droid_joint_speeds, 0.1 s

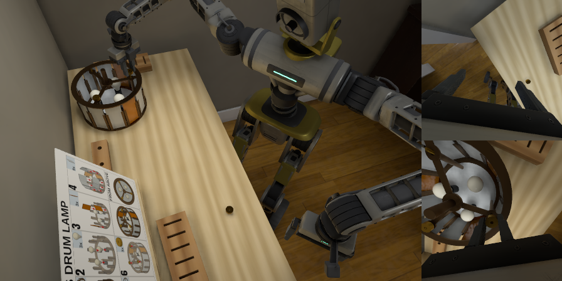R joints 64 118 -77 105 -81 77 -100, 210 -577 179, 0 0 -100, -100 6 0, 26. L joints 123 51 -124 97 -71 81 -134, 460 280 242, 0 0 -100, 13 -99 1, 110. Torso joints 457. Base. Camera 785 169 969, -50 -30 -81, -56 83 4

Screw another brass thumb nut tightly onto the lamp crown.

[-0.01, -0.03, -0.04, 0.00, -0.02, -0.05, 0.02, 1.00, 0.00, 0.00, 0.00, 0.00, 0.00, 0.00, 0.00, 0.00, 0.000, 0.000, 0.000, 0.00]
